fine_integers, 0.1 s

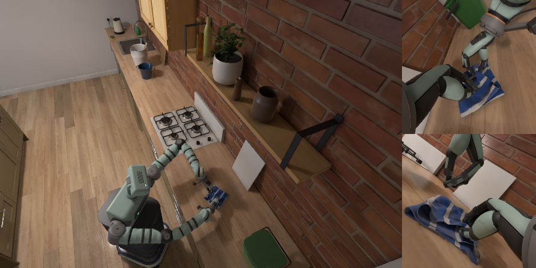R 602 269 24, 8 56 -83, 36 76 55, 11, tips 13 27 104, 18 50 106, 3 51 105. L 527 303 70, 0 0 -100, -99 13 0, 0, tips 11 -40 102, 20 -41 104, 2 -42 106. Camera 697 -514 1590, -21 65 -73, 94 34 3
60234,26850,2397,-5806,-29136,-9144,1072,1298,2715,10430,1759,5003,10565,335,5091,10533,52693,30290,6969,20762,-23561,-30,0,1105,-4047,10236,2039,-4146,10449,221,-4198,10598

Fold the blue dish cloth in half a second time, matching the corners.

60151,26771,2373,-5802,-29132,-9142,259,1298,3115,10430,1759,4403,10565,335,4592,10533,52692,30300,6967,20765,-23560,-31,0,979,-3902,10317,2017,-4110,10436,236,-4170,10583
